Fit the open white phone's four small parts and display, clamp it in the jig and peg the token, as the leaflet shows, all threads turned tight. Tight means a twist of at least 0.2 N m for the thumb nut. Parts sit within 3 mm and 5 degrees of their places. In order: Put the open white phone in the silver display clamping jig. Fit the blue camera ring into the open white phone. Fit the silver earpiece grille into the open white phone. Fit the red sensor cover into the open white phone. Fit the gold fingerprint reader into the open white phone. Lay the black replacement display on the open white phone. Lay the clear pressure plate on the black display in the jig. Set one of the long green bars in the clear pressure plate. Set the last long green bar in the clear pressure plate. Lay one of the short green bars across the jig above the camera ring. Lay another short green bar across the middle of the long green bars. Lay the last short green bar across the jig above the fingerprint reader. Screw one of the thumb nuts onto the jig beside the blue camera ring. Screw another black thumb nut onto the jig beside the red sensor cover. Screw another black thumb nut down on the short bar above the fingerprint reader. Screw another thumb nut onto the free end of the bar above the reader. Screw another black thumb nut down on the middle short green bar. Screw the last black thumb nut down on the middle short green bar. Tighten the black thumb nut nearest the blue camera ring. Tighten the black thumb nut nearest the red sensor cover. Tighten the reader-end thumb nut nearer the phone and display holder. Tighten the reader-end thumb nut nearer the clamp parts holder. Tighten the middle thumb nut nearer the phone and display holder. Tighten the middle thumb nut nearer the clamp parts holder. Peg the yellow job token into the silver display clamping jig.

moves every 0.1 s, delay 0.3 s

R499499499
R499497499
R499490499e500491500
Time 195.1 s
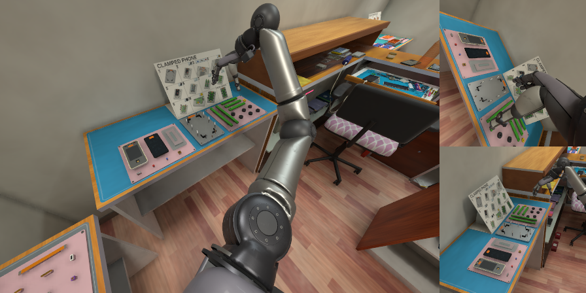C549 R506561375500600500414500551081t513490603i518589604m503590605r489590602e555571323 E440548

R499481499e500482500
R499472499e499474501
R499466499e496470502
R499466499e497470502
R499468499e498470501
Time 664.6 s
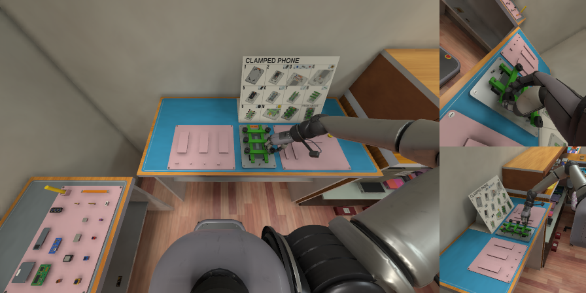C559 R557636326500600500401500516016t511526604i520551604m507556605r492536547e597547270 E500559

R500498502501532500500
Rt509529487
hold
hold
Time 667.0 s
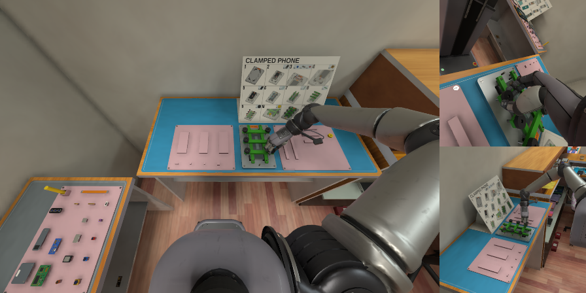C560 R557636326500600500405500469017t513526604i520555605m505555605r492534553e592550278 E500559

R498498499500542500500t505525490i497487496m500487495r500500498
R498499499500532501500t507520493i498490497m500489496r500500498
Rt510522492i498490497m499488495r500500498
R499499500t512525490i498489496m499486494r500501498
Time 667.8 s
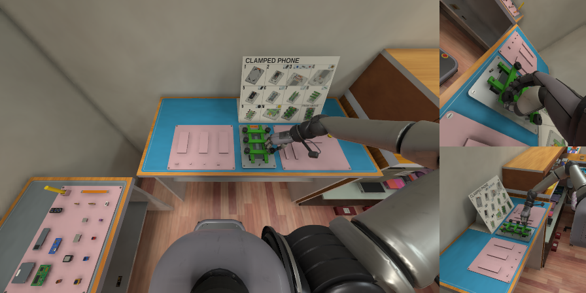C560 R557637326499600500402499520016t506526604i520553605m506555605r492535548e597547268 E500559

R499499499500528499500
R499498499500535500500t516529486m499485493
R499498499500528500500
hold
hold
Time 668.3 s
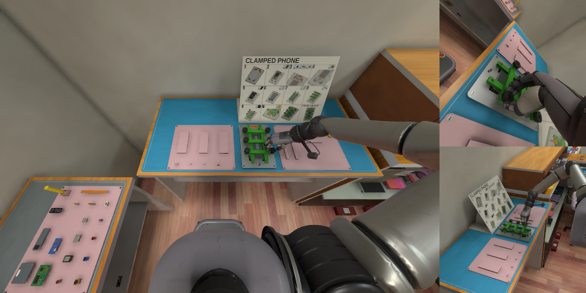C560 R557637326500600500406500534015t506526604i520553605m505554605r492536547e597545266 E500559

Rt518529486i497486495
hold
R499499499500502500500
R498499498500512500500t517528486m501487494
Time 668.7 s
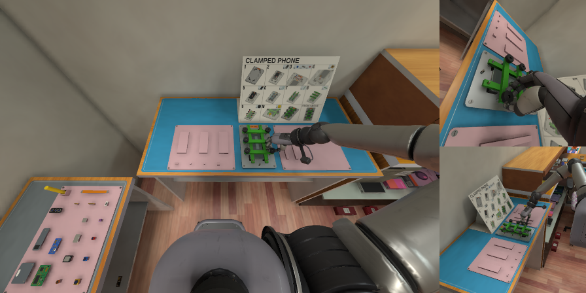C560 R557636326500600500414500550015t507527604i520554605m504554605r492536547e597543265 E500559

R498498497500522500500
R498498497500521500500t517527487i497484494m501490495
R498498497500514500500
hold
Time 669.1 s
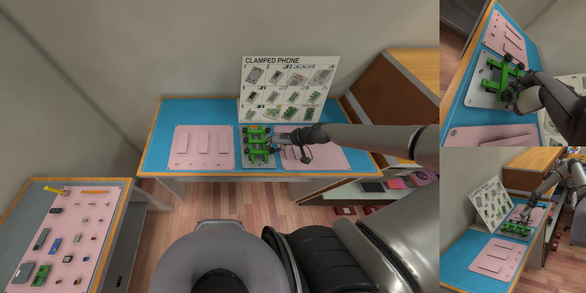C560 R557637326500600500417500555014t509527604i521555605m504552604r492536547e596541264 E500559

Rt517526488
hold
Rt516525489
R497498497500506500500m499490495
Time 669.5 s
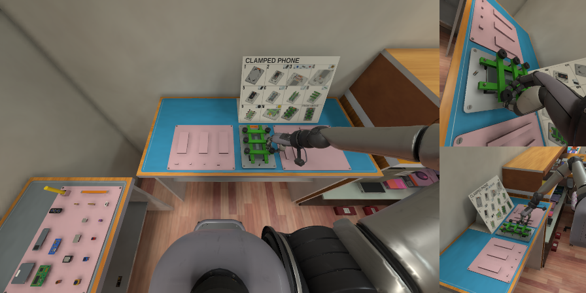C560 R558637326500600500426500567014t509527604i522555605m505552604r492536547e595540264 E500559

R497498497500514500500t516524489
R497498497500517500500i495484494
Rm500492496
R497498497500507499500
Rt517526488i498483493m501495498
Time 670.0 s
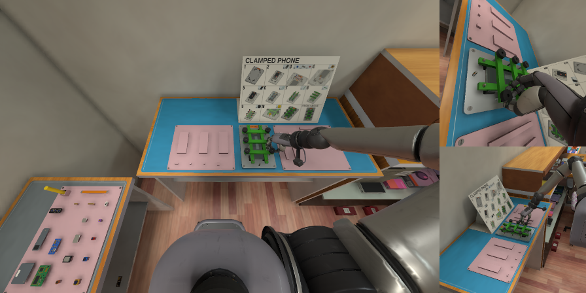C560 R557637326500600500432500573014t508527603i522555605m504552604r492536547e594538264 E500559

Rt517527487i499482493
Rt517528486m500494498
R495498495499497501500t512521491i498486495m500495498
R494498495499480501500t505507498i498495499m500499499
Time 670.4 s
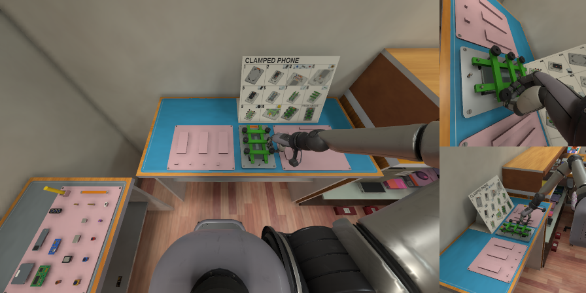C560 R558636326501600501438500578012t509528603i519555605m504549603r492536547e593536264 E500559

R494499495499459500500t500499500i499501500m500502500
R494499495499443500500t500498500i499502500m500503500e513531506
R496498495500438499500t500498500i500503500m500504501e506530515
R498495496500449500500t501498500i500503500m500504500
